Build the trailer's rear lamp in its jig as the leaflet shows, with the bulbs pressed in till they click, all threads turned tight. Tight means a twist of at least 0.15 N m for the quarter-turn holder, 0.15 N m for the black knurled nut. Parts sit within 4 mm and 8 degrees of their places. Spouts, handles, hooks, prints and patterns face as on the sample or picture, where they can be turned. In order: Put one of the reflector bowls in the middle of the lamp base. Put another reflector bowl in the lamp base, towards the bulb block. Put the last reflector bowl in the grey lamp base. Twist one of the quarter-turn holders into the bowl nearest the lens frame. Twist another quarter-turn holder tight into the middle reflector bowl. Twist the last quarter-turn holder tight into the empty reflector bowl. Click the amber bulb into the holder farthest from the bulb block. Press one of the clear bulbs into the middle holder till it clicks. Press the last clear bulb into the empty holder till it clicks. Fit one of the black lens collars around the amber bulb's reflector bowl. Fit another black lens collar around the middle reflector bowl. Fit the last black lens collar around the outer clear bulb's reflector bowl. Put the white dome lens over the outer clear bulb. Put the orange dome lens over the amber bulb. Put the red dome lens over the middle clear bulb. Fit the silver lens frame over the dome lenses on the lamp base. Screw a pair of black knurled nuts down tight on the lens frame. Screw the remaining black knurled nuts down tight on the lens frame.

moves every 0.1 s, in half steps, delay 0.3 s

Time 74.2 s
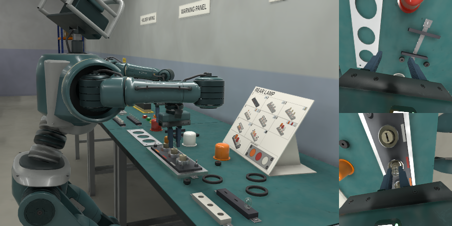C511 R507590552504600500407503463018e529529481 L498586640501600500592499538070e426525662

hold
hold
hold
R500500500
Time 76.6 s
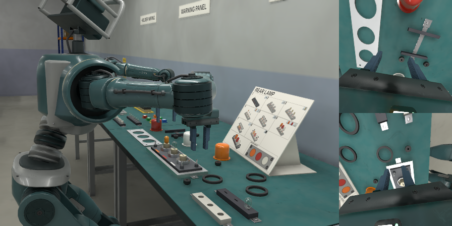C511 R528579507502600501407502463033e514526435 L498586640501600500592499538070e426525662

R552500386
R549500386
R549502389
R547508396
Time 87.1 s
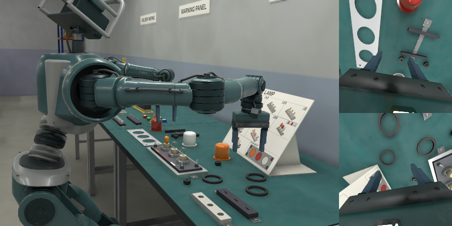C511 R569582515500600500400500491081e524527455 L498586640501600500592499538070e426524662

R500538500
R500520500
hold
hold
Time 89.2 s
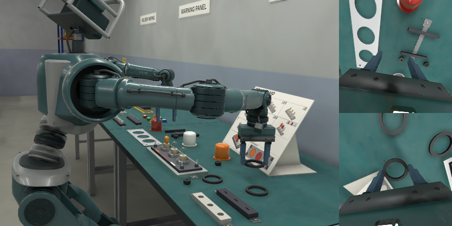C511 R572589516501600500400501497066e525530457 L498586640501600500592499538070e426524662

R404488575e509488534
R402496576e511486545
R404500575
R402502576
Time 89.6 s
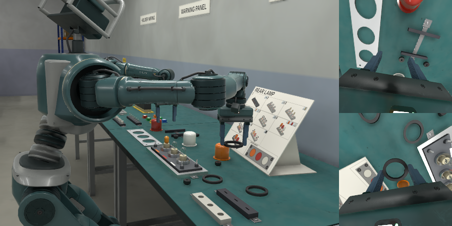C511 R554578529501600500400501497066e526525459 L498586640501600500592499538070e426524662

R403500578
R403500578
R405500574
R407502572
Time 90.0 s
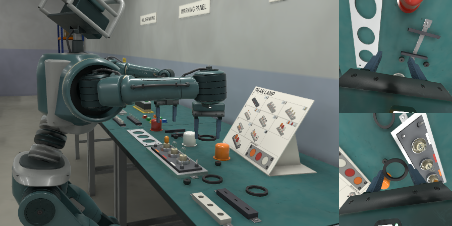C511 R534578545501600500400501497066e528523470 L498586640500600500592500538070e426524662

R415504566
R427510556
R445520544
R463532530
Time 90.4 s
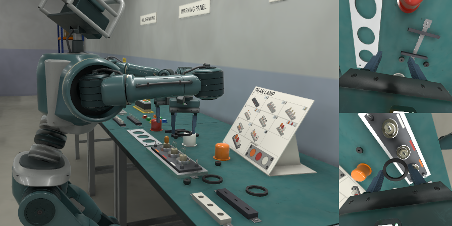C511 R513578560501600500400501497066e528523487 L498586640501600500592499538070e426524662

R481546515
R494556505
R500550500
R502534499
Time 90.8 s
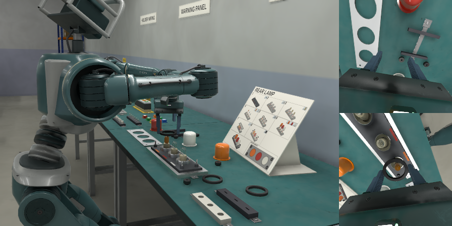C511 R501582570501600500400501497066e526525499 L498586640501600500592499538070e426524662

R502518499
hold
hold
hold
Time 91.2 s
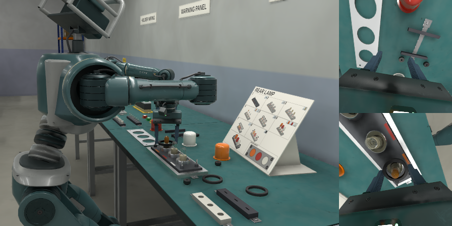C511 R500592570501600500400501497066e526530501 L498586640501600500592499538070e426524662

R500504500
R500510500
R500516500
R498518501
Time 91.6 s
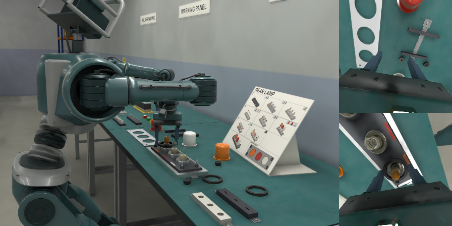C511 R500593570501600500400501497066e526530500 L498586640501600500592499538070e426524662

R500518500
R500518500
hold
R500504500
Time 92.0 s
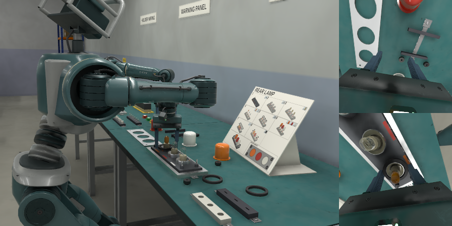C511 R500596570501600500400501497066e526532501 L498586640501600500592499538070e426524662

hold
hold
R500502500498500501511
hold
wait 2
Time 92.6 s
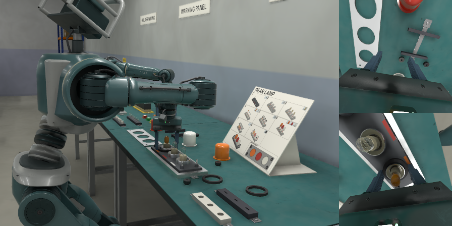C511 R500598570501600500400501497066e526533501 L498586640501600500592499538070e426524662

R503488500 L508494491
R501462502 L521484475
R500438500e502460499 L542480451e522494495
R499426498 L562486427e579490470
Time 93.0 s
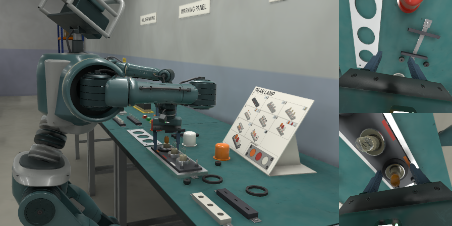C511 R500598570501600500400501497076e526533501 L498586640501600500592499538070e426524662

R507430489500496500504 L575494409
R517448471500492500500 L579498403
R535466444500490500500 L569502416500500500500
R549482417500490500500 L557508431
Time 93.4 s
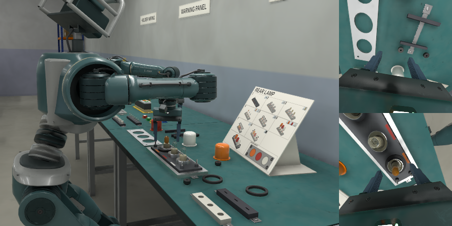C511 R500587570501600500400501497077e526527500 L506583631501600500592499538070e436523659

R561492397500488500500 L541514449
R565498386500486500500 L526520469
R565500386500486500500 L512520486
R567502385499486498500e475500376
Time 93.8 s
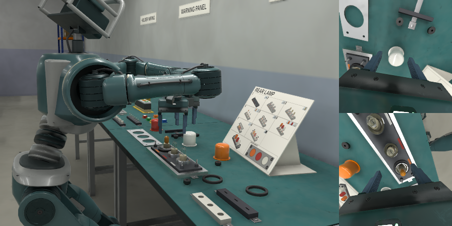C511 R507579559501600500400501491081e528523488 L521583613500600500592500538070e455523648

R567504385499486498500
R568508386498486501500
R563524393498486501500
R556546406499486498500
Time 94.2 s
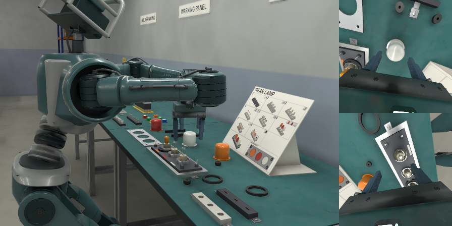C511 R521579535501600500402501480081e526524460 L525587609500600500592500538070e459524645

R540562429499488498500
R525568457498488501500
R512562480500490500500
R505548493500492500500
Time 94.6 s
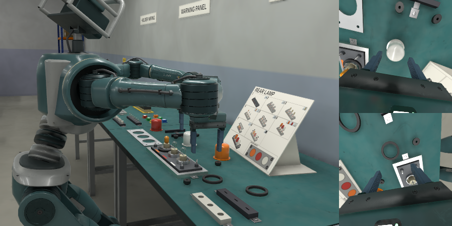C511 R534584513501600500404501471081e517528440 L525587609500600500592500538070e459524645

R502528499
R500512500499498498500
hold
hold
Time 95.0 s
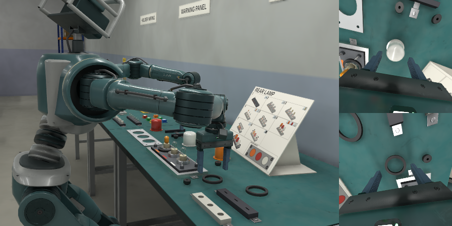C511 R538596507500600500407500464081e515532437 L525587609500600500592500538070e459524645

hold
R500512500 L500514500
R500526500 L500528500
R498528501 L500534500
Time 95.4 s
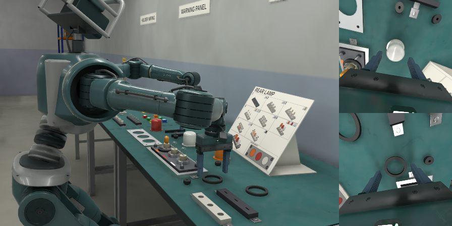C511 R538598507501600500407501463081e515533437 L525587609500600500592500538070e459524645

R500518500e501500502 L500532500
R500508500e501498502 L500532500
Re501496502 L500530500
L500528500
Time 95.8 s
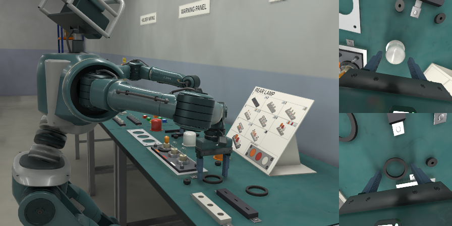C511 R538602507501600500407501463081e515534437 L525591609500600500592500538070e459526645

R500500500500500500483 L500522500500500500483
L500512500
L500504500
hold
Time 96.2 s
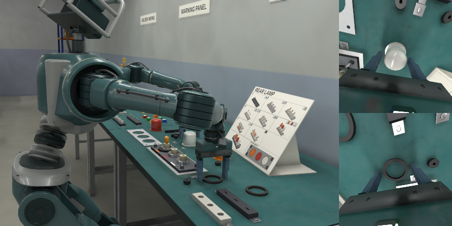C511 R538603507501600500407501463081e515534437 L525598609500600500592500538070e460529644

R500496500500500500496 L500500500500500500497
R500476500
R500452503
R493428513
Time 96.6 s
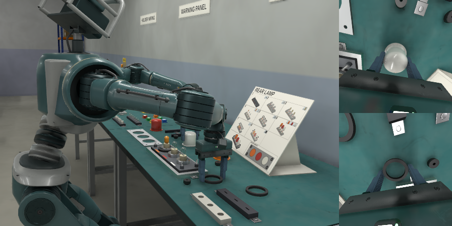C511 R538603507501600500407501463066e515534437 L525599609500600500592500538055e460530644

R483412527
R466416548
R453432569
R441456589e538474570
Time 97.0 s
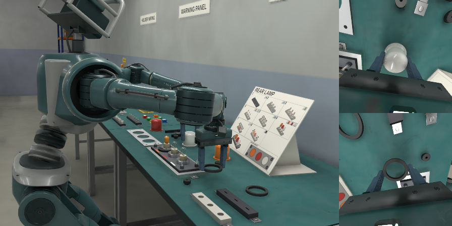C511 R537592509501600500407501463066e515531437 L525599609500600500592500538055e460530644

R434476600e540476588
R432492601
R434498600501500502500
R439504593
